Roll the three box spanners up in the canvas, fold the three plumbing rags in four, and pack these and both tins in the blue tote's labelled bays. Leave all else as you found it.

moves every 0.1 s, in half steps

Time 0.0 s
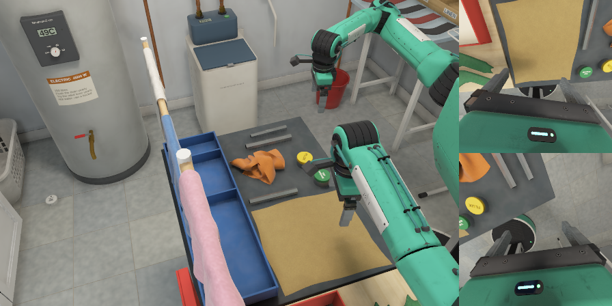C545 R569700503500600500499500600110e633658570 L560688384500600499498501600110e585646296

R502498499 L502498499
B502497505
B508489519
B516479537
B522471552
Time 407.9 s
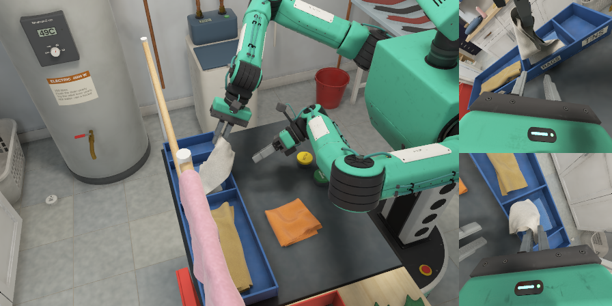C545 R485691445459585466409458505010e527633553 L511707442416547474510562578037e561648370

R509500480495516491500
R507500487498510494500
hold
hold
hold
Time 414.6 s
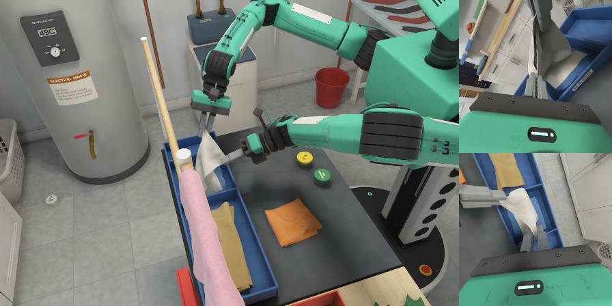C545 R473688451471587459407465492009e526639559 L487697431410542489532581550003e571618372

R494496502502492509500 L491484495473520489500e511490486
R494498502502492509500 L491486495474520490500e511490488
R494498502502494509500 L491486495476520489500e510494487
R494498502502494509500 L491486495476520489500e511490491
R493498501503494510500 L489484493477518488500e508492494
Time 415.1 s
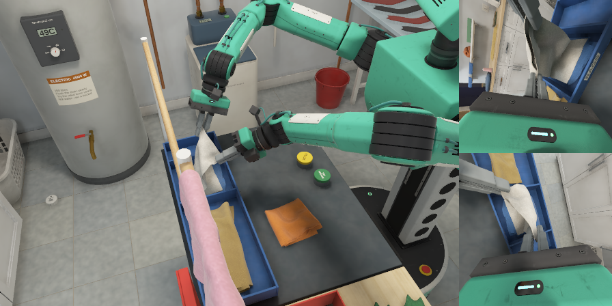C545 R471688452467585459411458485009e527640560 L483694429413550495548585523003e575615369

R490496500507496515500 L484484493486512483500e507496492
R486496501509498521500 L477482490497506474500e504492499
R483498501509500527500 L474482490503500469500e501498502
R481498502510500528500 L471480493506498469500e493512498
R479502499509500527500 L468486492506498472500
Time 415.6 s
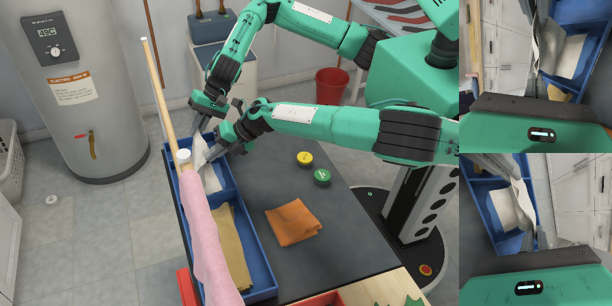C545 R466688452450579465422441479009e527637559 L476689427428569497567571520003e576614368

R475506494508500522500 L466492489507498477500
R472514491506500513500e491502476 L467504491504500486500
R467516491e489506473 L466512489
R464518488e488514476 L464518488
R467518488e487518474 L467518488
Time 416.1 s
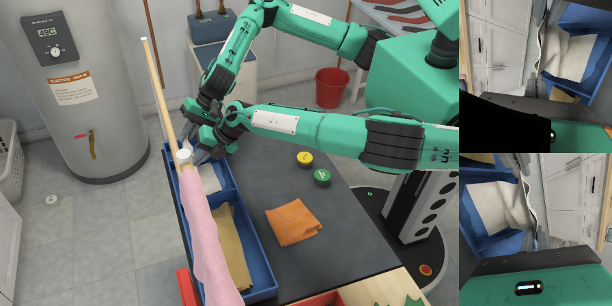C545 R457693449444576467426436478009e525638553 L466692424434575498573564522003e571620369

R475514492e490514478 L475514492
R485506494 L485506494
hold
R502498499 L502498499
R503498500
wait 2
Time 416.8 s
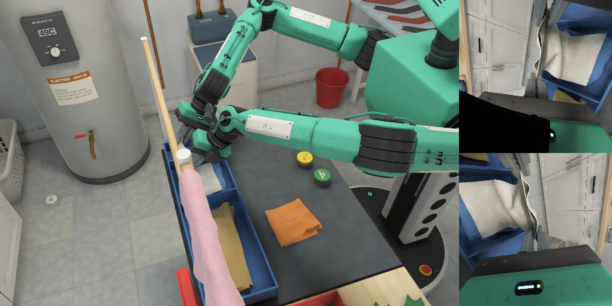C545 R454695449444576467427436478009e524640551 L463694423434575498573565522003e569623370

hold
R499500498 L497500497
R492504496 L493502495
R482510494 L482508494
R475514492501502502500 L473512489
R472518491 L470516488
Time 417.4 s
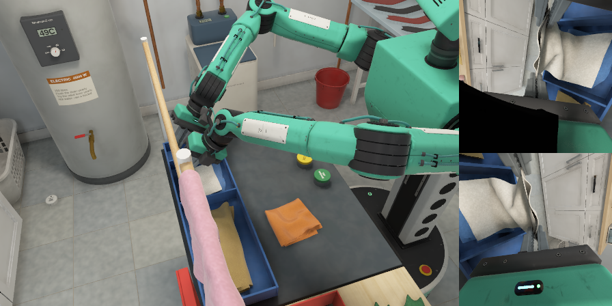C545 R450697448444576467426436478009e522641548 L459696422434575498573564522003e567627371

R474516490503502500500 L470516488
R474516490 L470516488e483528517
R475516492501502502500 L471514490
R483516495 L482514494
R497514500501502502500 L499516498
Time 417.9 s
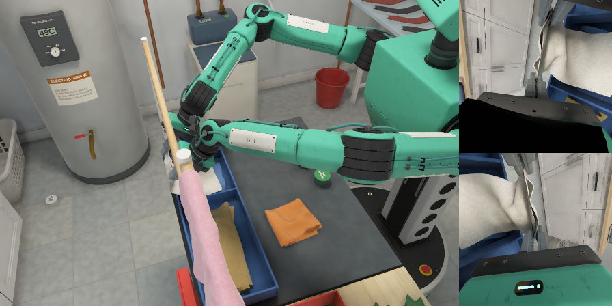C545 R443702446443576469426436478009e520645543 L451701420434575498573564522003e563633374

R515510503 L517510502
R529504507e503496510 L533506506
R534502511e504494515 L540504509
R536502510e504496515 L540506511
R535506508 L539510510
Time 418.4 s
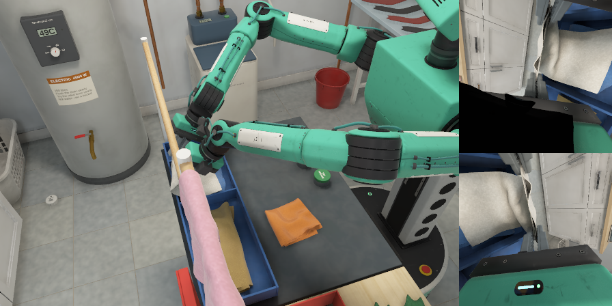C545 R449704448442576470427436478009e521644546 L458704422434575498573565522003e565630372

R535510508 L538512508
R536512510 L536512510
R536514510 L536514510e503492500
R536516510 L536518510
R533518509 L533520509
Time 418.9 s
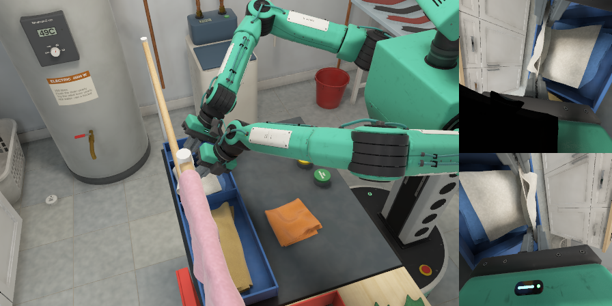C545 R458708450442576470427436478009e523644551 L467708424434575498573565522003e567627370

R532522508 L532522508
R529524507 L529524507
R528526506 L529526507
R526528507 L528526506e494524489
R526530507 L527528504e492538481
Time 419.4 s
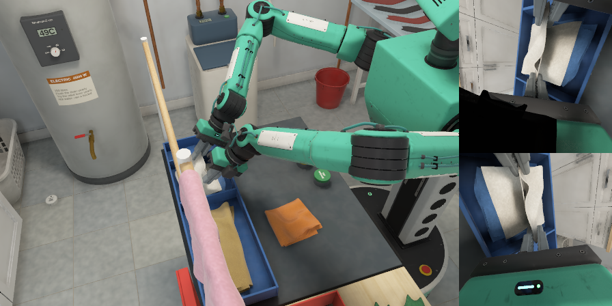C545 R465714452442576470427436478009e523648555 L474714427434575498573565522003e567629368

R525528506 L524530504e492538483
R525528506 L523528507e493524495
R523526507 L523526507e494516499
R521518506 L522518505
R515508503 L517508502
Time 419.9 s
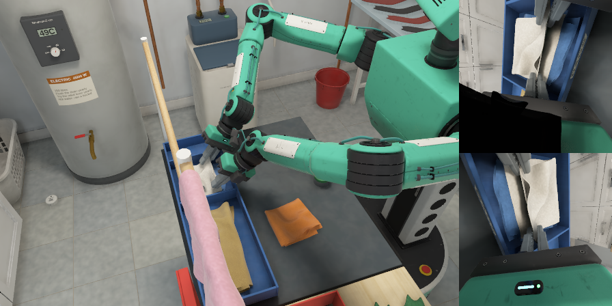C545 R471723454442576470427436478009e523651557 L480722428434575498573565522003e566634366

L508502501
R504498499
hold
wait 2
L506498498
L509498498
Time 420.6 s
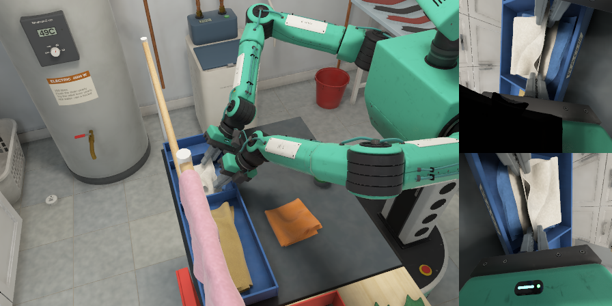C545 R472723455443576470426436478009e523651557 L481723429434575498573565522003e566634366

L513496500
L516496500
L514496499
L509496498
hold
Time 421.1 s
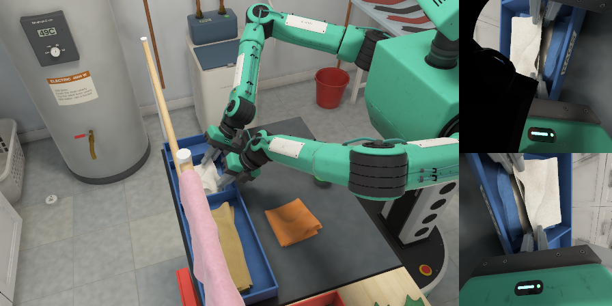C545 R472723454443576470426436478009e523651557 L483722429434575499573565522003e567634365

hold
L503498497
R501498502502500499509 L503498497499500498510
R501496502 L503498497500500497505
R502494499502500499510 L504498499
R502494499502500499506 L504496499502500499505
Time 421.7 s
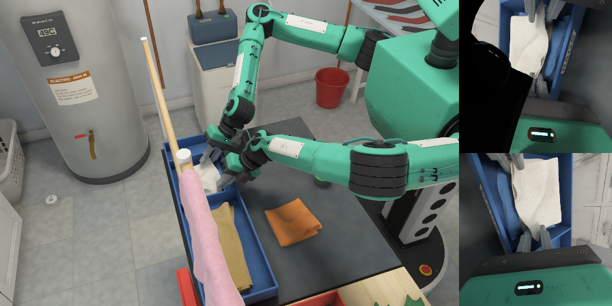C545 R472723454444577470426437477019e523651557 L484722429435576499574563522008e567634364

R502494499500500497500 L503496500500500497508
R503494500500500497503 L503496500500500497500
R506494501500500497507e499490493 L504496502502500496500
R508494501504500492500 L506494501502498490500
R513492503504500486500 L508492501503498485504
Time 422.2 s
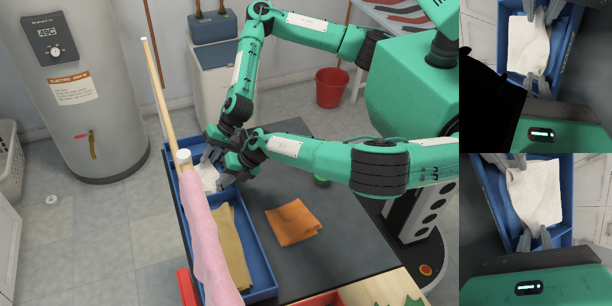C545 R473722455448580472423441476021e523648556 L484721429440580499578559524017e567633365

R515490503505500481500 L513490503503500482500e501494504
R518486503506500479503 L514488504505500481500e501494504
R521484504506500479500 L515486503505500481500
R519482505505500481500 L515486503504500479500
R519478505505500481500 L514482502504498479500
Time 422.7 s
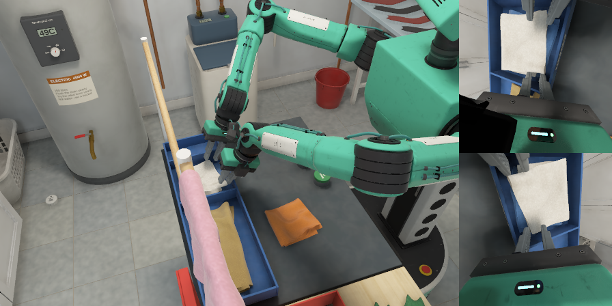C545 R477718456463590476413458474024e524645555 L487718430456590502587542526017e568631365

R519476505506500482500 L515480503502498480503
R519470505507500484500 L514474502502498483500
R518464503506502488500 L514468502500500487500
R517460502505502491500 L513464500500500487500
R517460502505500491500e502480490 L513464500498498488500e502490506
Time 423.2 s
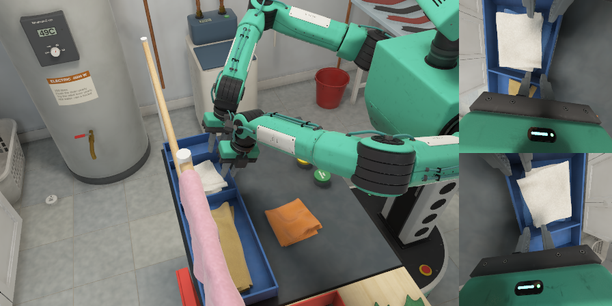C545 R481710457475595481409470472024e524641555 L491711430469595503592529527020e568630365

R514460502504500492500e504478492 L512462498499498493500e504484505
R513460500 L512460498500500497500e507484499
R514460499502500499500 L512460496e509486495
R514460499502500499500 L510460497502500499500
R512460498 L512458498
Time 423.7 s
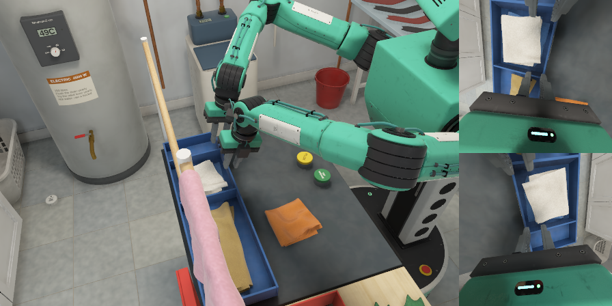C545 R484699457478596482408473472024e526636555 L493701430471596503592527528020e571625364

R512462498 L510462497
R510468500 L509470498499500498500
R507480499500500497500 L507480499
hold
R502496499500500500500
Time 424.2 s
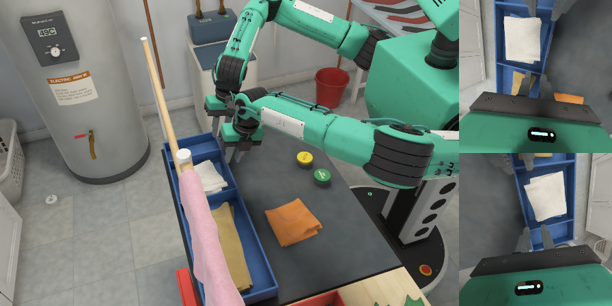C545 R486694457479596483407475472024e527633555 L494695430472596502592526528020e573622363

hold
hold
R506500495502500499500 L512498493502500499500
R511500488502500496503 L524500486500500497496
R517502476503500495500 L543504473501500494500e519494472
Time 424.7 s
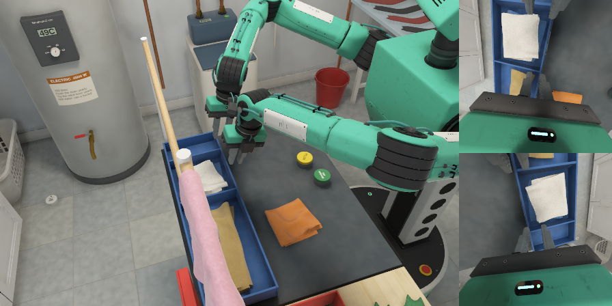C545 R487694456481597483407476472027e527633554 L497696428474596503593524528016e574622361

R523502468502500493500 L561508464501500492497e527492460
R526502466504500492500 L570508459501500492500e532496454
R526502466505500491500 L570510456500498490497e534502452
R525504464504500489500 L569510458501500489500e534504452
R526504466504500489503 L570510459501500489500
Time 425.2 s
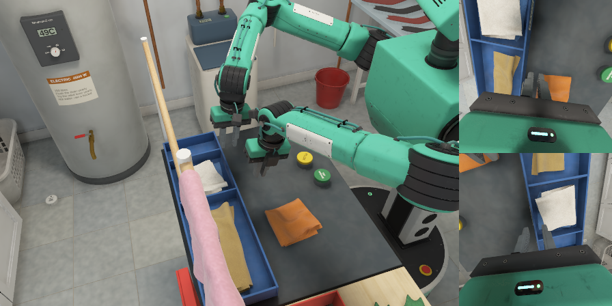C545 R493696447489599487405486471027e524633544 L515699417482598504594516528010e583621349

R526506466504500492500 L570510462500500490500
R528506465504500492500e493500457 L571514463500498490497
R526506466502500490500e495500458 L572518468501498489500
R528508465502500490503 L573522472501496489500
R528510465502500490500 L571528476500494490500e527508470
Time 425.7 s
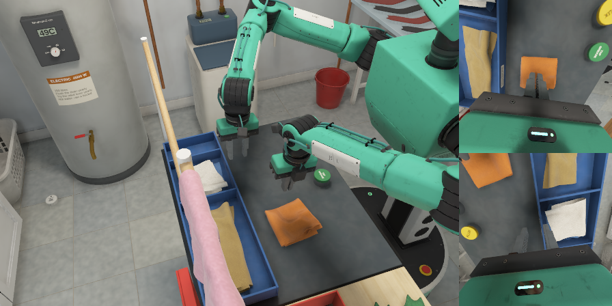C545 R500698437498600490404495471033e523633534 L534704408491600504595507531004e593622338

R526510466504502492500 L571530479500494490500e527508473
R526508466502500493500 L569530480501494492500e527510473
R528510465501500492500 L569530480501494492495e526514471
R528510467501500492500 L570530482502494490500e527514473
R526510471501500492503 L567532482501494489500
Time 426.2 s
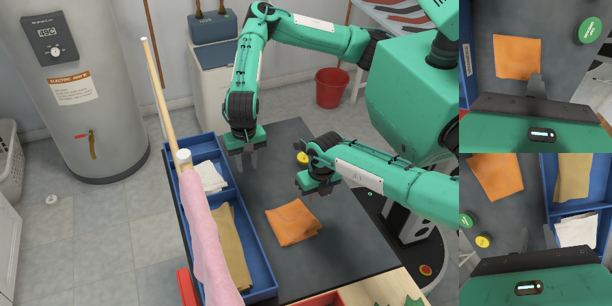C545 R507701428505600492404503471033e522635524 L552713403499600505593499536000e601624330

R523510471502500493500 L561540484500494490500
R523512471502500493500 L554550487499496493500
R520514476502500493500 L537562491
R514514486 L517566496
R508508494 L507552499e478524505
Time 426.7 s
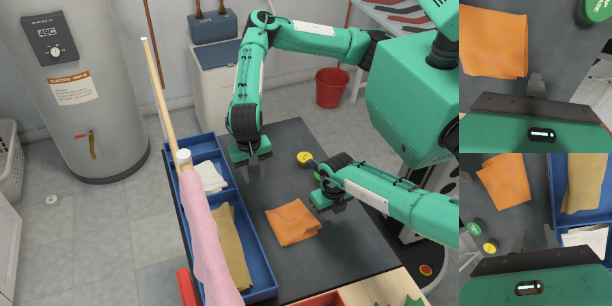C545 R511705422511599494405509471036e521638516 L562728400503600505592495539000e603632325

R504504499 L503532503
L503514503500500500500
hold
hold
R501498502
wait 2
R501498504 L500498503
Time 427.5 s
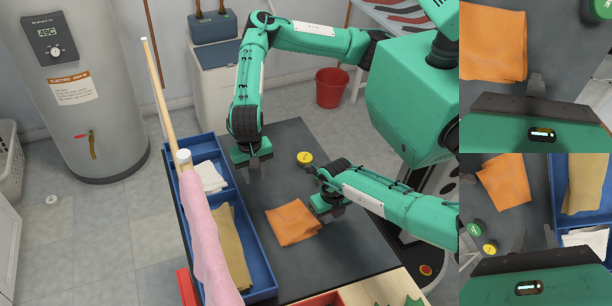C545 R512705421510599494405508471036e521639516 L562731400503600505592495539000e601633326

L499498506
hold
hold
hold
L500500500
hold
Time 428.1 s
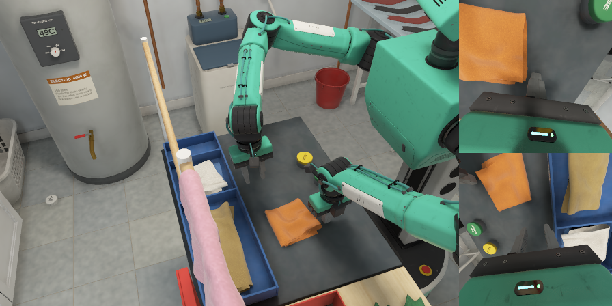C545 R512705422510599494405508471036e521639516 L562731401503600505592495539000e600633326

L498504501
L496506501
L493504498
L492500496
L493500495
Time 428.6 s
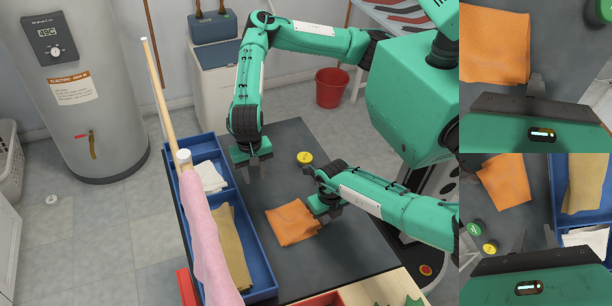C545 R512705422510599494405508471036e521639516 L560732400503600505592495539000e600634326

L492500493
L492500493
L492500493
L492500493
L492500491e504516492
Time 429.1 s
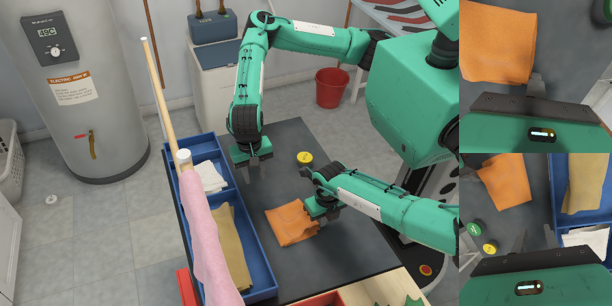C545 R512705422510599494405508471036e521639516 L558732398503600505592495539000e600635326

L494500492e506524488
L492500491e504522489
L492500493e501512494
L492500493e500508497
hold
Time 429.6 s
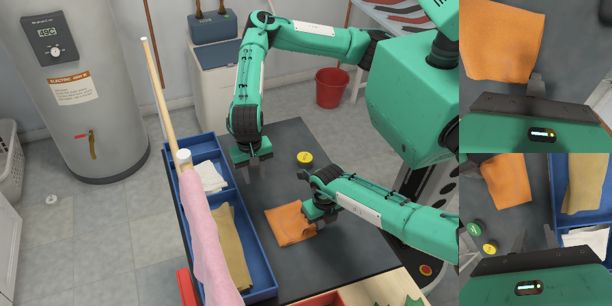C545 R512705422510599494405508471036e521639516 L556732396503600505592495539000e602639323

L497498497
hold
L500498500
hold
hold
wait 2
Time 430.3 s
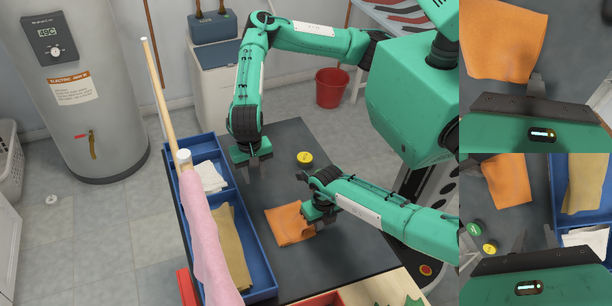C545 R512705422510599494405508471036e521639516 L556732395503600505592495539000e602639323

L501494502
L503488503
L503476503
L501468502
L500466500495502507500
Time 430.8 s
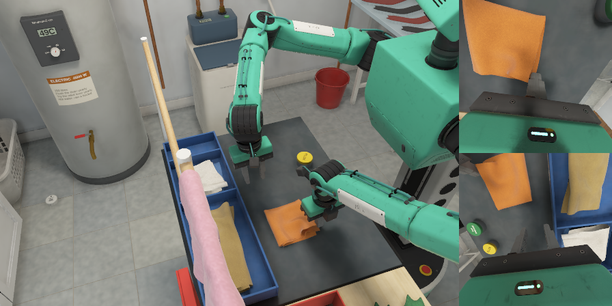C545 R512705422510599494405508471036e521639516 L556727395503600505592496539000e604637323

L496468498492504512510
L486474498490504513507
L479484496490504510500e490480513
L479492496493502508500
L487498497
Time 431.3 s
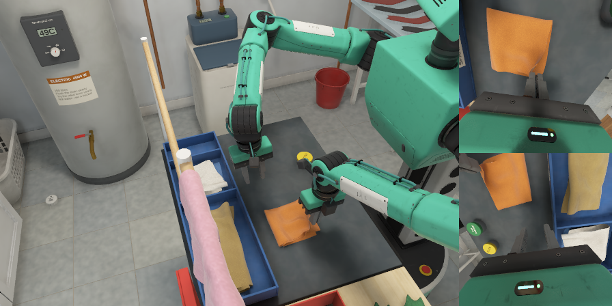C545 R512705422511599494405508471036e521639516 L551722394493600498593507536004e604632325

hold
L500500500
hold
L500498503
L503498503500500500504
R501500502 L508494504
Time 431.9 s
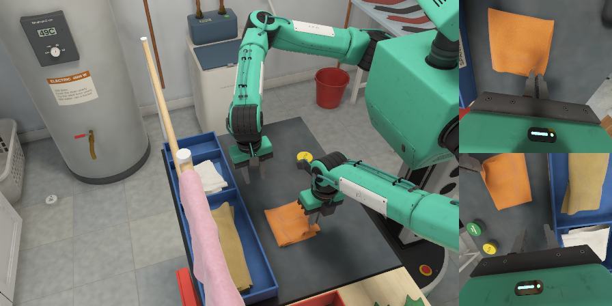C545 R512705422510599494405508471036e521639516 L551723394493600498593507536005e604632325

R503502497 L514490504500500500510
R507506492502500499500 L511480504500504497500
R508510488504500499500e502502470 L504472502503508495511
R510516484507500499500 L492468496505510491500
R512518480508498501500 L481472492505508491508
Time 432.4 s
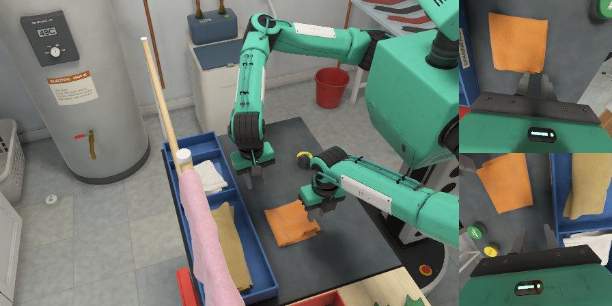C545 R513708418511599498405510472036e521639511 L551717394498600501595502531034e606631324

R512520480 L470486488504506492500
R513520482 L460498486505502493507
R515520483500500500500 L455504485503500495500
R513520482 L455508485502500493508e473508514
R515520480 L456510487502500493500
